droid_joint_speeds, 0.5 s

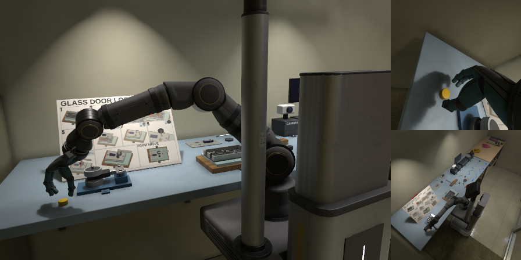R joints -63 38 17 70 -36 43 43, 257 560 38, 0 0 -100, 64 77 0, 43, tips 13 11 105, 20 68 106, 5 67 106. Torso joints 423. Base. Camera -504 493 339, 89 -40 -21, -41 -91 -4

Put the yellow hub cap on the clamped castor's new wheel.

[-0.02, 0.03, -0.03, 0.03, -0.03, -0.06, 0.05, 0.67, -0.002, 0.011, 0.000, 0.000, -0.019, 0.000, 0.000, -0.021, 0.000, 0.000, 0.000, 0.000, 0.000]
